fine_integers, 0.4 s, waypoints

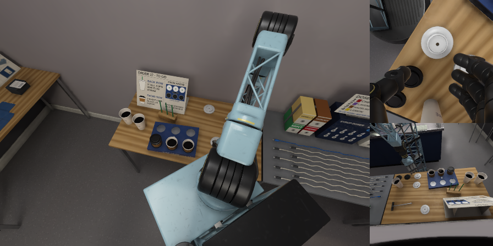R 257 -252 138, 4 0 -100, 98 -17 4, 71, tips 0 -48 176, 30 45 178, 0 46 178, -30 45 178. Base. Camera 1 169 1177, 47 -26 -84, -49 -87 0
25707,-25209,13810,23793,20064,485,7093,0,-4819,17594,3034,4515,17777,0,4604,17840,-3034,4518,17778,0,0,0

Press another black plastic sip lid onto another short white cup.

19697,-31333,11114,23815,20038,440,7063,0,-4856,17616,3034,4548,17781,0,4571,17837,-3034,4551,17782,28,0,-4
